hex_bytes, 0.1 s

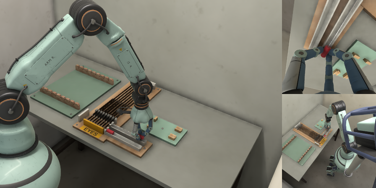R 46 948 1044, 5 100 -2, 56 -1 83, 9, tips 0 -25 146, 7 3 146, -5 3 146. Base. Camera 989, 3 58 82, 100 -5 0

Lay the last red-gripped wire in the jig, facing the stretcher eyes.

800800800800800800FF68007C381F8408268337C0826833800800800
